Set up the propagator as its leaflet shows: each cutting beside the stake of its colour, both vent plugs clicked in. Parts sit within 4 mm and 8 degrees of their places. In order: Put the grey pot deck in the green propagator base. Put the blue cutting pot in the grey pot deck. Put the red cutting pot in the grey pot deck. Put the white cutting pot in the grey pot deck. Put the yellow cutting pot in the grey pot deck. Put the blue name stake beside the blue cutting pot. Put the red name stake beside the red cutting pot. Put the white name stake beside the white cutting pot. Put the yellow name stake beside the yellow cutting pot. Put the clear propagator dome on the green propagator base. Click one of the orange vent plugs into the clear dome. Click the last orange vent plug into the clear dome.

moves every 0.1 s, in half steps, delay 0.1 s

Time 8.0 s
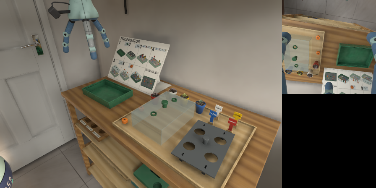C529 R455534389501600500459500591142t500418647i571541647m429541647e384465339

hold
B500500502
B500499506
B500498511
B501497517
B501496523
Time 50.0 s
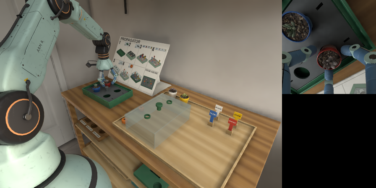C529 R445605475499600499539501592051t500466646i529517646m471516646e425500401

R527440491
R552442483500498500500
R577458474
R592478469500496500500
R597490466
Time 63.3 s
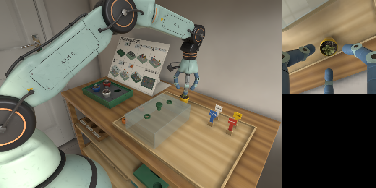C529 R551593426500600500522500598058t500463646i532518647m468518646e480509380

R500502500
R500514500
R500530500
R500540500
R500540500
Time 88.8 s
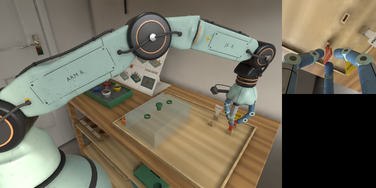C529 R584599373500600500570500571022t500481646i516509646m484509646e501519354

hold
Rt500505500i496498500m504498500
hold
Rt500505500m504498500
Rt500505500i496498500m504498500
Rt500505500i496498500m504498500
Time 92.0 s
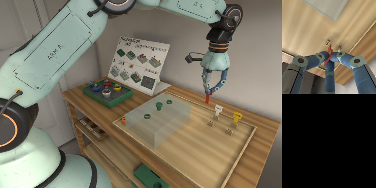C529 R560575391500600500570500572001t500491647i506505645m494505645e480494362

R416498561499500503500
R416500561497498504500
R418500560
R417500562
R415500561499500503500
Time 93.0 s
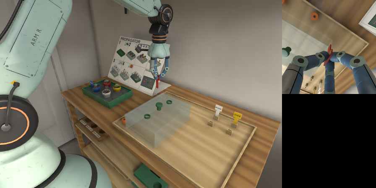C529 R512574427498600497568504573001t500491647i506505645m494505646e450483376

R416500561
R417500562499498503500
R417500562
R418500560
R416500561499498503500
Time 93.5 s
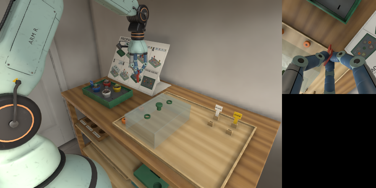C529 R489574444497600495567505574001t500491647i506505645m494505646e440484382

R418500560
R417500562
R417500562499500503500
R418502560
R416506563
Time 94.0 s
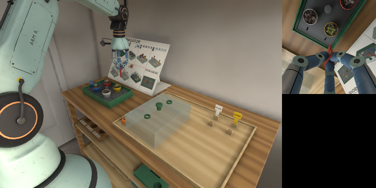C529 R466574461495600494567507574001t500491647i506505645m494505646e432489390

R417512562501498502500
R418518560
R422532558
R430546552501500502500
R448558538
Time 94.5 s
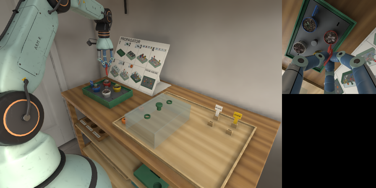C529 R445579476495600494566508575001t500491647i506505645m494505646e427497399

R467560524501500502500
R484550513
R494536505
R498520501
hold
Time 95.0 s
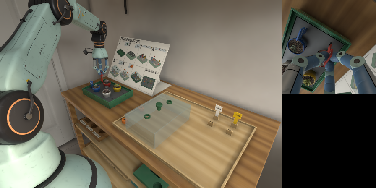C529 R437593483494600494566509575001t500491647i506505645m494505646e424506405

hold
hold
R503504501
R504508500
R502508499
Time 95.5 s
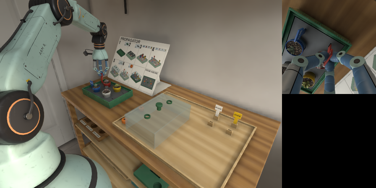C529 R437594483494600494566509575001t500491647i506505645m494505646e424506405

R500508500
R500508500
R500510500
R500516500
R499520498
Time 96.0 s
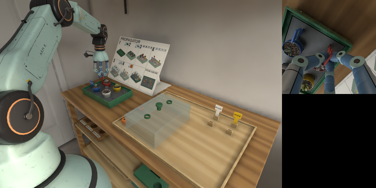C529 R437597483494600494566509575001t500491647i506505645m494505646e424507406

R501520497
R502516499503500501500
hold
hold
hold
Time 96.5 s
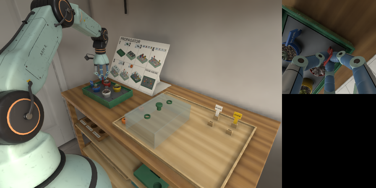C529 R437600483494600495566508575001t500491647i506505645m494505646e424507406

Rt500505497i495496497m505496497
Rt500499500i499500500m501500500
Rt500498500i502501500m498501500
Rt500496500i504502500m496502500
Rt500494500i505502500m494503500
Ri505502501
Rt500497500i504501501m496501501
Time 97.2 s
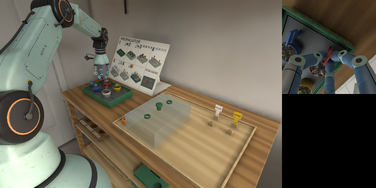C529 R437601483494600495566508575011t500485647i510507646m490508646e424507406

Rm497500501
hold
Ri501500500
hold
hold
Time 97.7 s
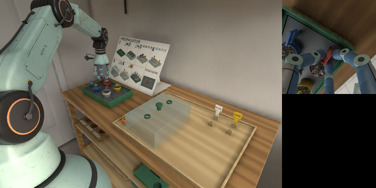C529 R437601483494600495566508575016t500483647i513508646m486508647e424507406

hold
R502476499t500498500i503501500m497501500
R509452495
R537450476m498501500
R569460458
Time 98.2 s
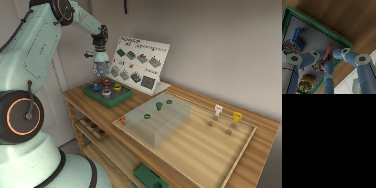C529 R439594481494600495566508575021t500482647i516509646m484509647e426503403

R586474449
R592484447499502498500
R592492447
R593496446501500497500
R593500444501500497500
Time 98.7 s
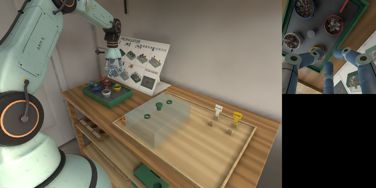C529 R463589467494600496567507574021t500481647i517509646m484509647e435494395

R593500444
R593500446501502497500
R592500447
R593500444
R593500444501502497500
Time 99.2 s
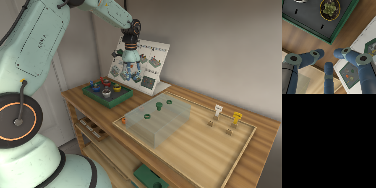C529 R486589453495600497567505574021t500481647i517509646m484509647e443491390

R592500447
R592500447
R593500446501502497500
R593500446
R593500444
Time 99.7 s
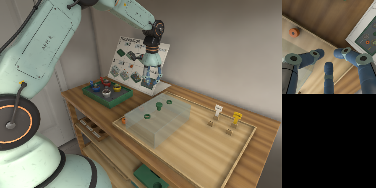C529 R515588436497600498568503573021t500481647i517509646m484509647e459492383

R593502444501502497500
R593500446
R593500444
R591500445501500497500
R592500447
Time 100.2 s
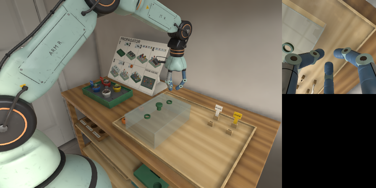C529 R538588422497600499569503572021t500481647i517509646m484509647e471497378

R592500447501502497500
R593502446
R593504446501502497500
R590506447
R581506452
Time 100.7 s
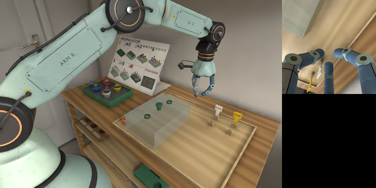C529 R566589405499600500570501571021t500481647i517509646m484509647e491512369

R570508457501500497500
R552512469
R533514481
R516508492
hold
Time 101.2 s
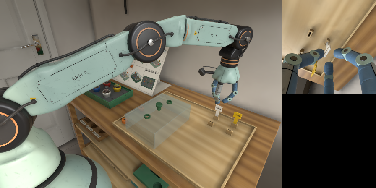C529 R581592396500600500570500571021t500481647i517509646m484509647e500526364

hold
hold
hold
R500510500
R500522500
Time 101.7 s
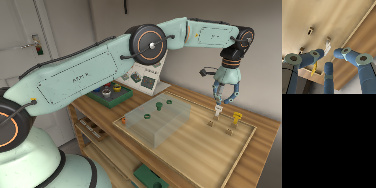C529 R581592396500600500570500571021t500481647i517509646m484509647e500526364

R500528500500502500500
R500528500
R500524500
R500516500
R500508500
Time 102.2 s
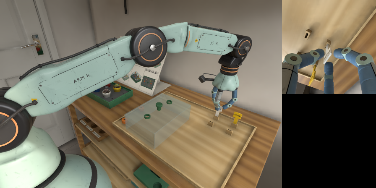C529 R581599396500600500571500571021t500481647i517509646m484509647e500527365

hold
hold
R500500500t500506500i496498500m505498500
hold
Rt500506500i496498500m505497500
Rt500506500i496498500m505497500
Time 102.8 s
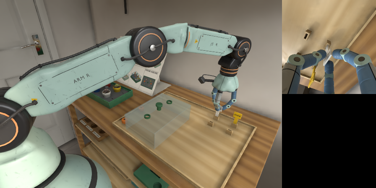C529 R581599396500600500571500571012t500487647i513507646m488507647e500527365

Rt500506500i496498500m505497500
Rt500506499i496498500m505497499
Rt500500499i495497500m500499499
Ri495497500
Ri494496499
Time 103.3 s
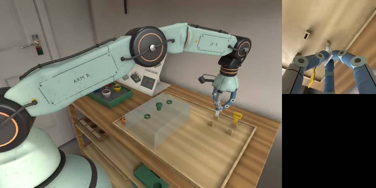C529 R581599396500600500571500571006t500489648i509506648m491506647e500527365

Rt500505498i497498498m504497498
Rt500509496i495496495m509495495
Rt500513494i491493493m513492493
R500498500i490492493
R500492500
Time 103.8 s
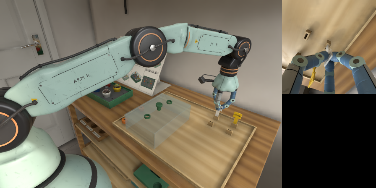C529 R581599396500600500571500571001t500491647i506505646m494505646e500527365

R500486500m509492494
R500478500
R500474500
R500476500
R500482500
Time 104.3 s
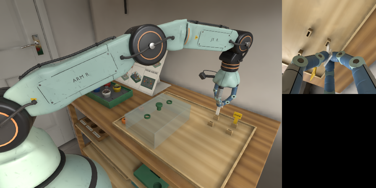C529 R581594396500600500571500571001t500491647i506505646m494505646e500526365

hold
R500498500i491491493m508491494
hold
hold
R495476503
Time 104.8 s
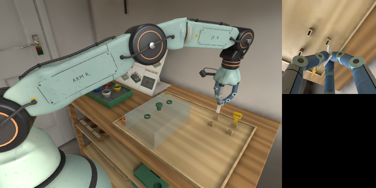C529 R581592396500600500571500571001t500491647i506505646m494505646e500526364

R487452505
R463438512
R438436520
R420446527i492491494m508491494
R410466530498498501500
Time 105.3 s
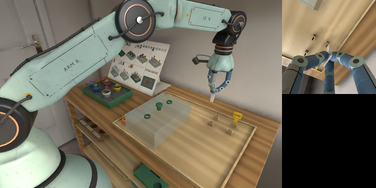C529 R571579400501600500571499570001t500491647i506505646m494505646e492512366

R402478532
R402488532
R398494534
R398498534499498503500
R402498532
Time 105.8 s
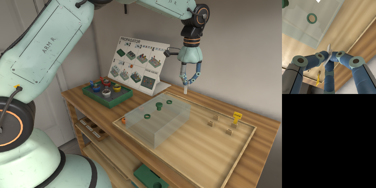C529 R540575410500600500570500572001t500491647i506505646m494505646e467488370

R403498534
R401498535500498500500
R398500534t500512494i493491495m507491495
R398500534499498503500
R400500533499498503500
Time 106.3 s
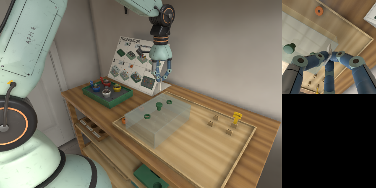C529 R513574419500600499569500573001t500491647i506504646m494504646e449479371

R400500533
R400498533
R403500534
R403504534499498503500
R402510532
